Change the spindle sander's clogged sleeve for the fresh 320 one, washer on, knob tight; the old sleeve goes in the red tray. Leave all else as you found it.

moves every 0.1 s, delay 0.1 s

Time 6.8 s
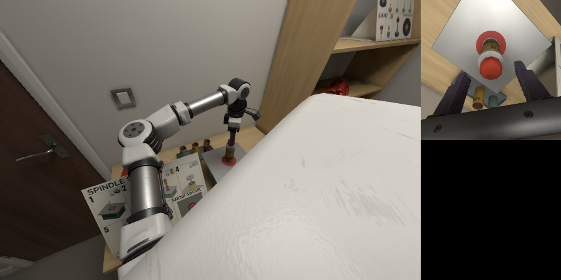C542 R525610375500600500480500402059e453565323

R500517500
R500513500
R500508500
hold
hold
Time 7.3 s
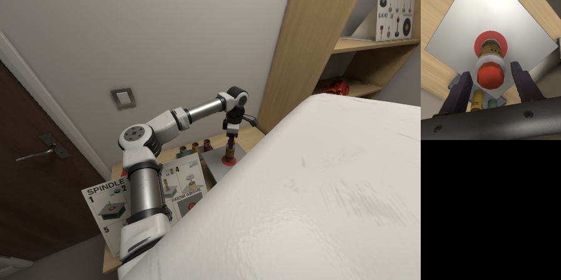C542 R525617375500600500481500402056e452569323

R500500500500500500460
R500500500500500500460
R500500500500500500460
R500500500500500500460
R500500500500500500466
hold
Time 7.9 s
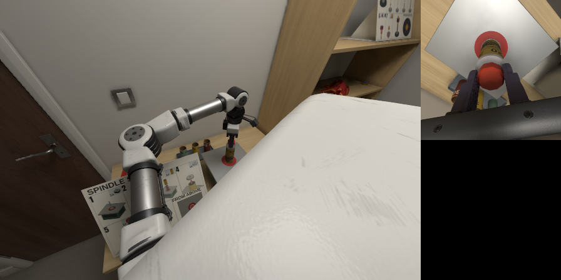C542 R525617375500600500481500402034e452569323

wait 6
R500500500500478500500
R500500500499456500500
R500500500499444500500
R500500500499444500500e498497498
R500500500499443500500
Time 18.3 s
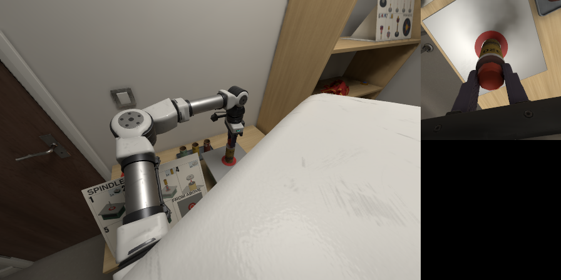C542 R525616376500600500479500598034e453556321

hold
hold
R501500500500500500500
R501500500500512500500
R500500500500533500500
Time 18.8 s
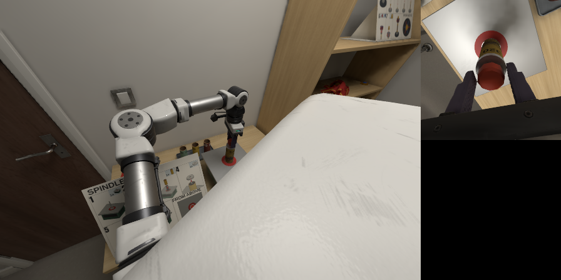C542 R525616376500600500480500598045e453556321

R499500500500551500500
R500501500500558500500
R501501500501559500500
R500500500501558500500
R499500500500558500500
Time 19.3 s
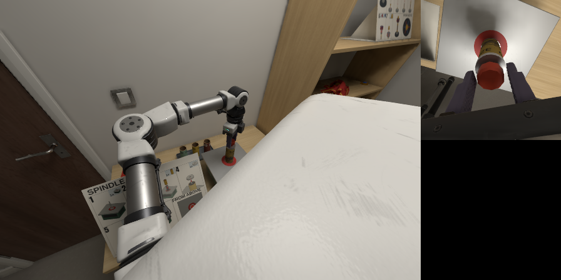C542 R525616375500600500563500577045e453560322

R500500500500558500500
R500500500500558500500
R500500500500558500500e499511502
R500500500500559499500
R500500500500559499500
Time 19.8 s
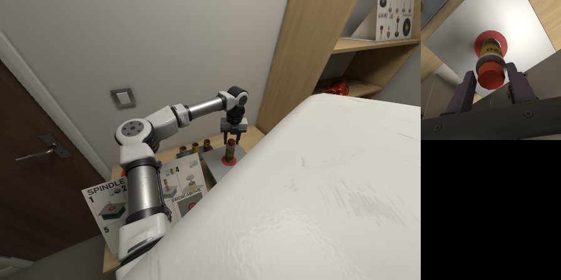C542 R525616375500600500599500488045e452564323

R500500500501558500500
R500500500501558500500
R500500500500558500500
R500500500500559500500
R500500500500559500500
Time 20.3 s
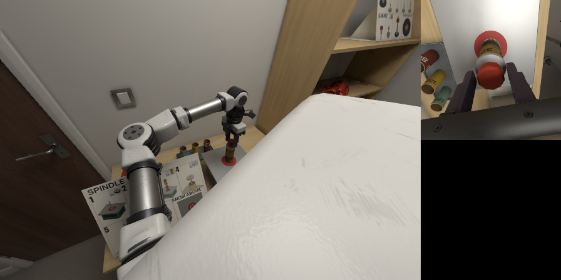C542 R525616376500600500543500410045e452567323

R500500500500558500500
R500500500500558500500
R500500500501558500500
R500500500501559500500
R500500500500558500500
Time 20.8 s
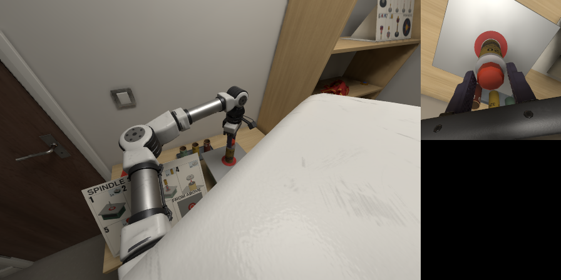C542 R525616375500600500446500416045e452570324

R500500500500558500500
R500500500500558500500e502508502
R500500500500559500500
R501501500500559500500
R500500500501558500500
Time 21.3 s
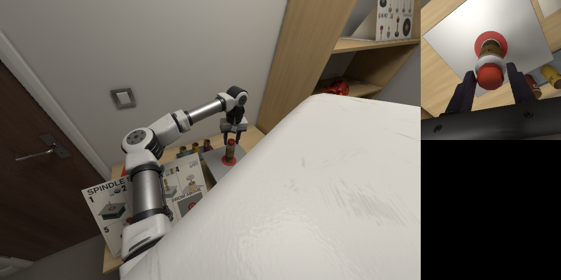C542 R525616375500600500400500501045e452572324

R500500500501558500500
R500500500500546500500
R500500500500525500500
hold
R500500500500501500500
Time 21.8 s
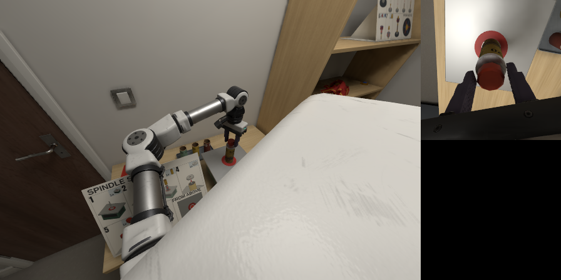C542 R525616375500600500426500567045e452573324

R500500500500500500460
R500500500500500500460
R500500500500500500460
hold
R500500500500500500460
R500500500500499500490
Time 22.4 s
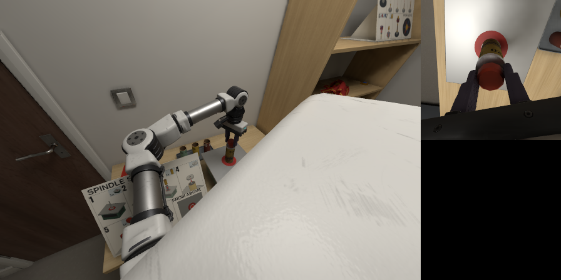C542 R525616375500600500426500567034e452573324

R500500500500487500490
R500500500500466500490
R500500500500450500500
R500500500499443500500
R500500500499442500500e502499501
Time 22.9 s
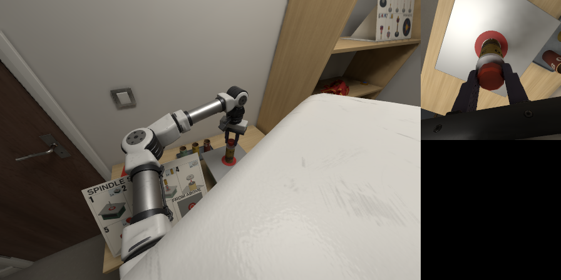C542 R525616375500600500406500534034e452572324

R500500500499441500500
R500500500499441500500
R500500500499441500500
R500500500499442500500
R499500500499442500500
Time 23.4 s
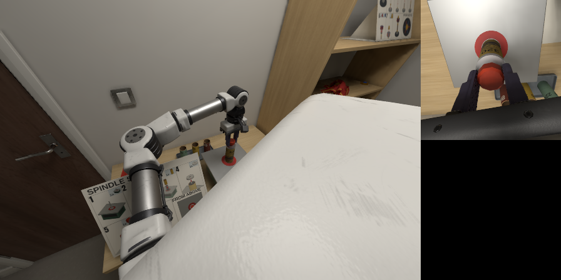C542 R525616375500600501421500438034e452570324

R499500500499442499500e501499501
R499500500499441499500
R499500500499441499500
R499500500499441499500
R499500500499442499500
